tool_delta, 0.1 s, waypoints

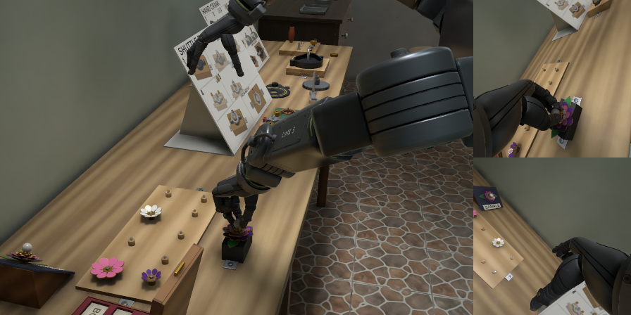R -40 312 1012, 0 100 0, -99 0 15, 81, tips 13 -10 103, 18 89 104, 3 90 105, -11 90 102, -24 88 86. L 8 515 775, 1 100 -1, 66 -1 -75, 7, tips 13 -31 104, 20 -48 105, 5 -52 104, -9 -36 48, -18 -35 43. Base. Camera 582, 0 45 89, 100 -1 0

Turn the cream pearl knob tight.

R499500500 L498499500501499583493t501492497i499504499m500503499r501502501l501501501 B500500500
